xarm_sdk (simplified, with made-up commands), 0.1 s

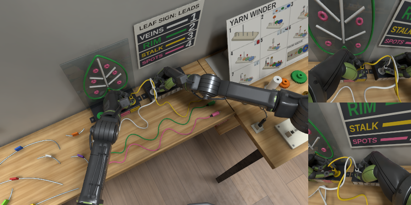R 670 -56 69, 17 68 -71, 98 -20 4, 2, tips 16 35 124, 16 58 126, 6 45 63, -10 43 57, -22 42 51. L 669 51 69, 15 -69 -71, -98 -21 0, 1, tips 16 -35 124, 16 -58 125, 7 -45 63, -10 -43 56, -22 -42 51. Base. Camera 265 149 858, 40 -19 -90, -45 -89 -1
right.set_servo_cartesian([669.7, -55.6, 68.9, 176.4, -44.8, 81.0])
right.set_gripper_position(13)
right.move_thumb(15.7, 34.9, 124.2)
right.move_index(16.3, 58.0, 125.6)
right.move_middle(6.4, 44.8, 63.3)
right.move_ring(-10.1, 42.8, 56.6)
right.move_little(-22.0, 41.8, 51.4)
left.set_servo_cartesian([668.9, 50.9, 68.7, -179.9, -45.0, -77.7])
left.set_gripper_position(13)
left.move_thumb(15.7, -35.0, 123.9)
left.move_index(15.9, -58.2, 125.1)
left.move_middle(6.6, -44.7, 63.1)
left.move_ring(-10.1, -42.6, 56.3)
left.move_little(-22.3, -41.9, 50.9)
base.move(0.0, 0.0, 0.0)

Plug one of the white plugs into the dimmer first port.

right.set_servo_cartesian([669.4, -55.9, 65.0, 176.5, -44.7, 81.0])
right.set_gripper_position(0)
right.move_thumb(17.7, 59.4, 114.2)
right.move_index(20.4, 34.5, 114.6)
right.move_middle(6.3, 44.8, 63.6)
right.move_ring(-10.2, 42.9, 56.4)
right.move_little(-21.7, 41.8, 51.4)
left.set_servo_cartesian([669.0, 50.9, 65.5, -180.1, -44.9, -77.6])
left.set_gripper_position(0)
left.move_thumb(17.7, -58.0, 115.0)
left.move_index(19.9, -35.8, 115.1)
left.move_middle(6.6, -44.7, 62.8)
left.move_ring(-10.2, -42.7, 56.1)
left.move_little(-21.9, -42.1, 50.7)
base.move(0.1, 0.0, 0.0)
